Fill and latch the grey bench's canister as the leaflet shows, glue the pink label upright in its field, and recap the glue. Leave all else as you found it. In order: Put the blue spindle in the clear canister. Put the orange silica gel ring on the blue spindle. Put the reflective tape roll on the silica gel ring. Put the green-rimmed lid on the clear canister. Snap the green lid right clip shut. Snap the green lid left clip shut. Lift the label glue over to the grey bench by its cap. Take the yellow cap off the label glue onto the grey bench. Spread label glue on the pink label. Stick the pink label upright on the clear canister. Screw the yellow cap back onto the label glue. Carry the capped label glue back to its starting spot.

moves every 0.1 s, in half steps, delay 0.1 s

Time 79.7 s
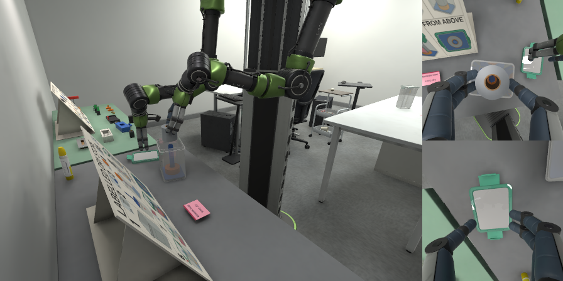C523 R425597472500600500528500404056t500463645i512537647m488536647e495533511 L462565438460591485466500594048t500533645i512468647m488468647e572530453

hold
hold
L502510501
L502522501501500498500
L502530501
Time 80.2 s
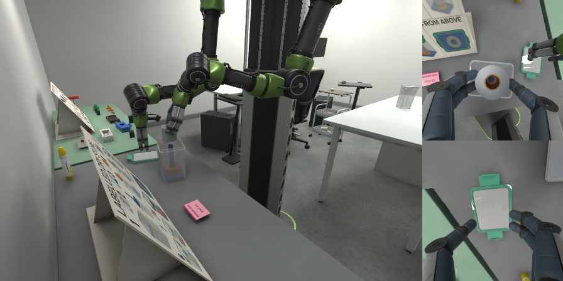C523 R425597472500600500528500404056t500463645i512537647m488536647e495533511 L462566438461591485466500594048t500533645i512468647m488468647e572530453

L502528500500500498500
L502528500
L502530500
L504536501
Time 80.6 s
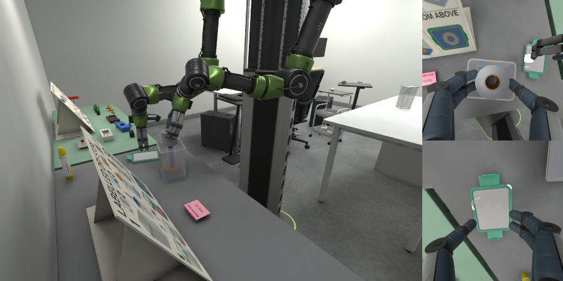C523 R425597472500600500528500404056t500463645i512537647m488536647e495533511 L461571438462591486466501594048t500533645i512468647m488468647e572530453

L504538501
L504538501
L504536501
L502526501
